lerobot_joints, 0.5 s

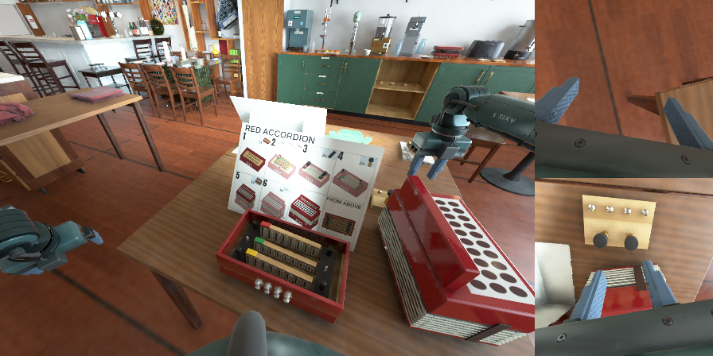R joints 100 54 -105 54 -81 89 9, 546 -489 172, -1 0 -100, -17 -99 0, 46. L joints 93 86 -112 119 -130 67 83, 417 454 79, 38 30 -87, 61 -79 -1, 107. Torso joints 342. Base. Head -4 38. Camera 115 -6 522, 78 -6 -62, -7 -100 0
{"right_j1.pos": 100.0, "right_j2.pos": 53.5, "right_j3.pos": -104.8, "right_j4.pos": 53.9, "right_j5.pos": -81.3, "right_j6.pos": 88.7, "right_j7.pos": 9.2, "right_grip.pos": 41, "left_j1.pos": 92.9, "left_j2.pos": 86.0, "left_j3.pos": -112.4, "left_j4.pos": 119.2, "left_j5.pos": -130.3, "left_j6.pos": 66.9, "left_j7.pos": 83.0, "left_grip.pos": 97, "t1.pos": 342.0, "forward.pos": 0.0, "left.pos": 0.0, "turn_left.pos": 0.0, "pan.pos": -4.2, "tilt.pos": 38.2}

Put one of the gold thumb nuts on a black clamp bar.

{"right_j1.pos": 91.5, "right_j2.pos": 52.0, "right_j3.pos": -104.5, "right_j4.pos": 49.1, "right_j5.pos": -80.6, "right_j6.pos": 81.0, "right_j7.pos": 5.8, "right_grip.pos": 41, "left_j1.pos": 92.9, "left_j2.pos": 86.0, "left_j3.pos": -112.4, "left_j4.pos": 119.2, "left_j5.pos": -130.3, "left_j6.pos": 66.8, "left_j7.pos": 83.0, "left_grip.pos": 97, "t1.pos": 342.0, "forward.pos": 0.0, "left.pos": 0.0, "turn_left.pos": 0.0, "pan.pos": -4.2, "tilt.pos": 38.2}
